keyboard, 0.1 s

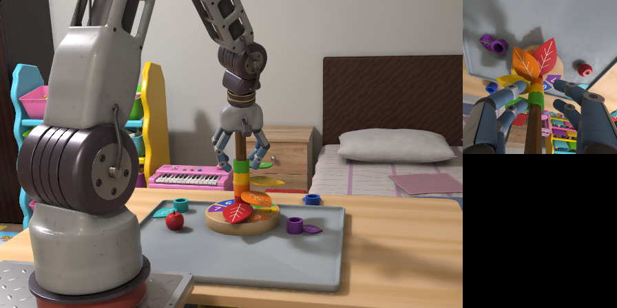R 8 331 1234, -4 95 31, -99 1 -16, 43, tips 18 -30 147, 18 30 147, -18 30 146, -18 -30 147. Base. Camera 504, -1 25 97, 100 3 0

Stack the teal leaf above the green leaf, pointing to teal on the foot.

> a19 f5 s7 k1 e3
